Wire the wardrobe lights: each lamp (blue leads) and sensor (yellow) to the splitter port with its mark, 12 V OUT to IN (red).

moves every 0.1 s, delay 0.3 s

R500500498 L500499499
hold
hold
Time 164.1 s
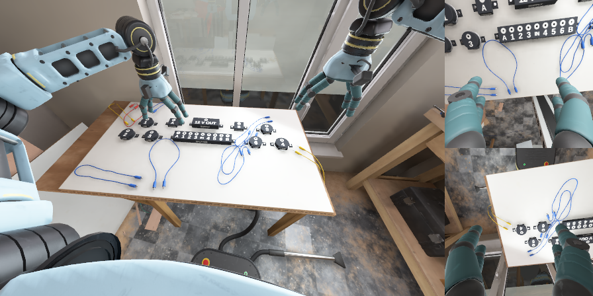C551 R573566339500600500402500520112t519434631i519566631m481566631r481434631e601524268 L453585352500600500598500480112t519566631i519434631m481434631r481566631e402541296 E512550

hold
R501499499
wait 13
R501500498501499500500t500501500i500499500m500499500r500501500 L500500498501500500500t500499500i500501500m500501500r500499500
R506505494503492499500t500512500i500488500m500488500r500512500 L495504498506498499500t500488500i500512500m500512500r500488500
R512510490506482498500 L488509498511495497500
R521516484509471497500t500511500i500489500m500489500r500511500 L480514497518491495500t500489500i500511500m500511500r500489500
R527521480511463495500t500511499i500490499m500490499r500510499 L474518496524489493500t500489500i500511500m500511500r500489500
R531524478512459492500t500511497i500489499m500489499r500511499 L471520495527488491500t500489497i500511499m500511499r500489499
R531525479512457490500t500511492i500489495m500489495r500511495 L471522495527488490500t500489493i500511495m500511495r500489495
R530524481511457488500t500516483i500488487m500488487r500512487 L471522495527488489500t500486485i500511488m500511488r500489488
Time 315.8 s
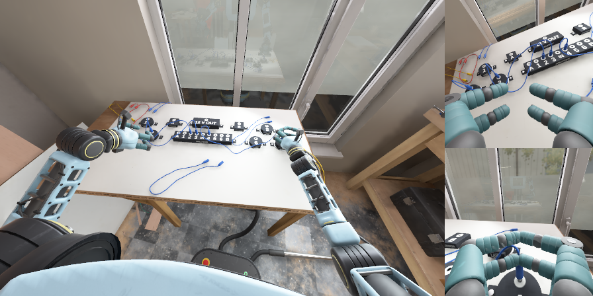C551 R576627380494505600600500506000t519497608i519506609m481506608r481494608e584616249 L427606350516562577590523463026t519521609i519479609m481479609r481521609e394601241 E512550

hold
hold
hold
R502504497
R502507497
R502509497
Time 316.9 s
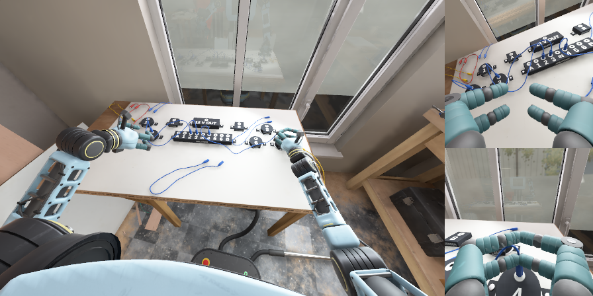C551 R577629380494504600600500506000t519497609i519506609m481506608r481494608e582617249 L427606350516562577590523463026t519521609i519479609m481479609r481521609e394601242 E512550

hold
R502504499
R502499499i500481481
Rt500507492i500486487m500489489r500511489
R501498498t500497498i500498496m500500497r500500497
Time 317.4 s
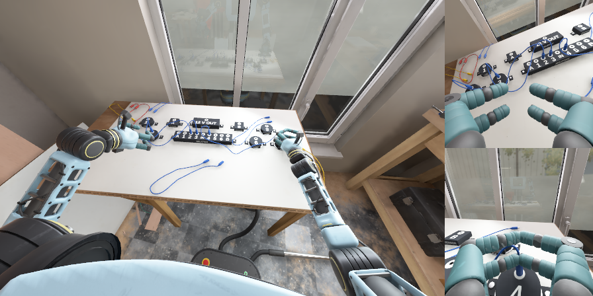C551 R577629380494504600600500506000t519497609i519506609m481506608r481494608e583617249 L427606350516562577590523463026t519521609i519479609m481479609r481521609e394601242 E512550

Rt500489501i500508500m500508501r500492501
Rt500489501i500509501m500510502r500490502
Rt500492501i500508501m500509502
R501500499m500505501r500495501
Rr500499500
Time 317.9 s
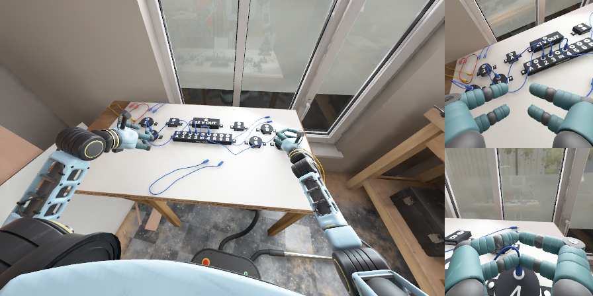C551 R577628379494505600600500506002t519490608i519509608m481509607r481491607e584616248 L427606350516562577590523463026t519521609i519479609m481479609r481521609e394600241 E512550

Rt500497500i500504500m500503500r500497500
R500499495
R501498490t500495500i500506500m500505500r500495500
R502497482i500504500r500496500
R502494476
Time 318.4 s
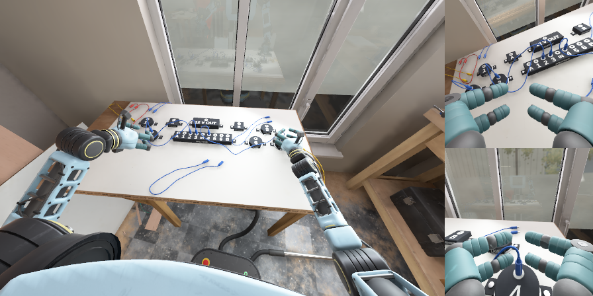C551 R577628378494505600600500506018t519483609i519517609m481517609r481483609e584617247 L427606350516562577590523463026t519521609i519479609m481479609r481521609e394600241 E512550

R502493472
R502491474
R501494482
R501496491
hold
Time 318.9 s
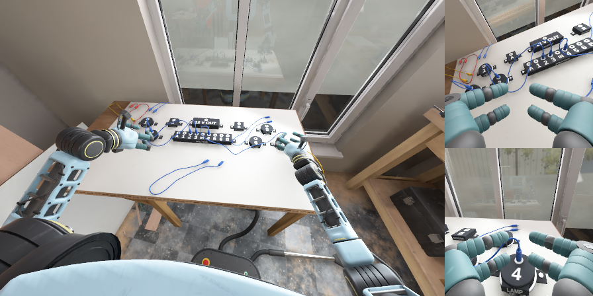C551 R577627370494506600600500506025t519479609i519521609m481521609r481479609e588618240 L427606350516562577590523463026t519521609i519479609m481479609r481521609e394600241 E512550

hold
hold
R498490498497499493500
R497480497492498486500e547469510
R495468496487496477500e569446519
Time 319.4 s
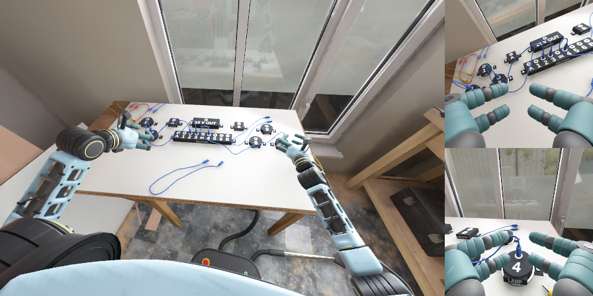C551 R578625367494505600600500506025t519479609i519521609m481521609r481479609e590618236 L427606350516562577590523463026t519521609i519479609m481479609r481521609e394600241 E512550

R494466493483494471500e568432526
R485474490480492467500e550435530
R473486488479490466500e528448532
R460496487478487466500
R453502487478484467500t500505500i500495500m500495500r500505500
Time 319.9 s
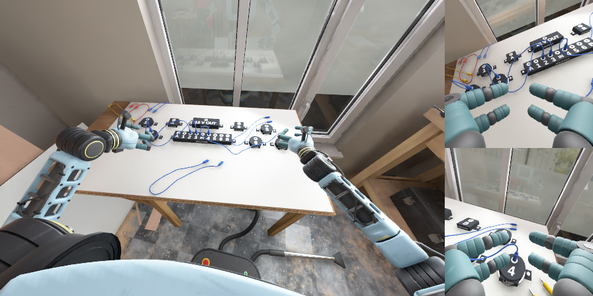C551 R574614365494525597594468514025t519479609i519521609m481521609r481479609e612598244 L427606350516562577590524463026t519521609i519479609m481479609r481521609e394601241 E512550

R449504486478481468500
R448505486479479470500t500501500i500499500m500499500r500501500
R449505485479478471500t500503498i500494497m500494497r500506497
R450505485479476473500t500501500i500499500m500499500r500501500
R451504484480474475500t500504498i500494497m500494497r500506497e471480539
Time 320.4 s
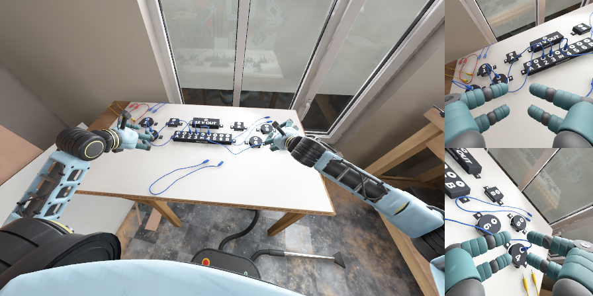C551 R554615359493557582561437548018t519483609i519517609m481517609r481483609e612586260 L427606350515562577590523463026t519521609i519479609m481479609r481521609e394600241 E512550

R451504483480473477500t500506497i500492495m500492495r500509495e468480537
R453504482480472479500t500500501i500501501m500501501r500499501e465480535
R454503482480471480500
R454502482480469483500
R454502481480468485500
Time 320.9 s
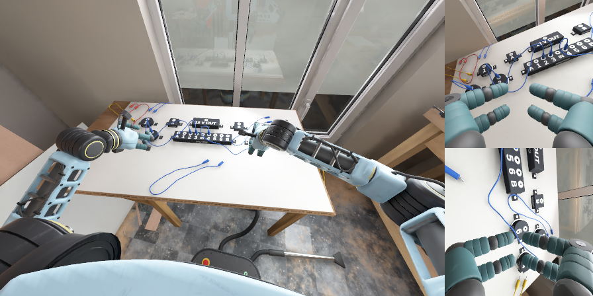C551 R532618352493581558510443582006t519488606i519511605m481511605r481490606e599578277 L427606350515562577590523463026t519521609i519479609m481479609r481521609e394601241 E512550

R455501481480467487500
R456501481480466489500
R457502481481465492500
R457508482482467494500
R463526485487476497500
